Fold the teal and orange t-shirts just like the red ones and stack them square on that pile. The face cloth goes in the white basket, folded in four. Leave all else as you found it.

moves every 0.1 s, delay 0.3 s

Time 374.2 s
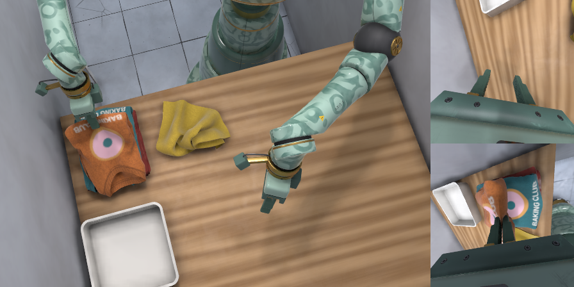C576 R425789336510592461477540589005e409721427 L531762283485591462520541589050e586721358

R497517513498500500500
R497516512497500500500
R497516511497500499500
R497517510497500499500
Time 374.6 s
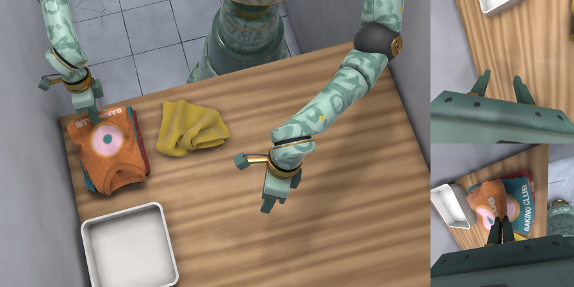C576 R424795341510591459477542588005e409722432 L531762283485591462520541589050e586721358

R497514508
R499510506498500500500
R500505504
hold
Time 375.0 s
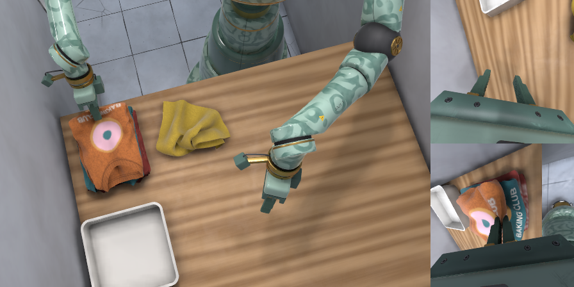C576 R423802346511589456477545586005e409724436 L531762283485591462520541589050e586721358

hold
R500500500
hold
hold
